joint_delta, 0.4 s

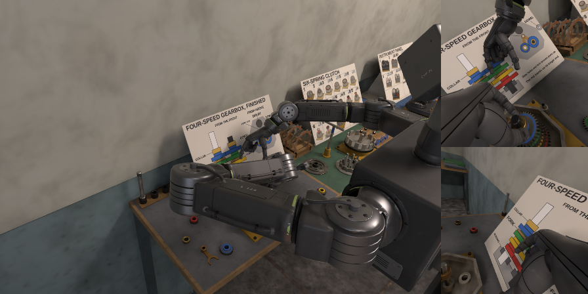R joints 71 40 -80 87 97 -47 6, 557 -68 152, -27 33 -91, 77 63 0, 48, tips 13 -2 105, 13 81 105, 6 36 62, -9 34 55, -18 33 50. L joints 84 28 -107 124 33 -68 106, 427 -23 131, -3 -23 -97, -98 18 -1, 11, tips 14 -23 104, 13 -55 106, 6 -37 53, -9 -36 47, -18 -35 43. Torso joints 810. Base. Camera -58 611 825, 62 -54 -57, -64 -77 3

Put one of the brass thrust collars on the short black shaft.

R500500500500500500501501t500500500i500500500m500501499r500500500l500500500 L526551505514533515464505t500505500i500495500m500500500r500501500l500500500 B500500500
